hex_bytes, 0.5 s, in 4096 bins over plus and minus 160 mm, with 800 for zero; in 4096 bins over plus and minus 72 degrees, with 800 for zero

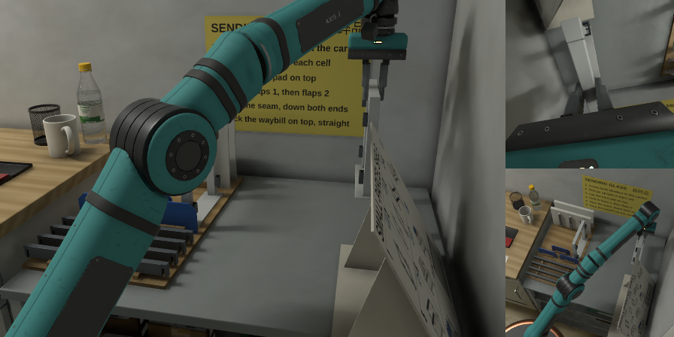R 245 220 972, 0 100 -1, -98 0 20, 20. Base. Camera 509, -1 36 93, 100 2 0

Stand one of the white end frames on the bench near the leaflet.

7036A7B8A7FC80C810FFB800800800
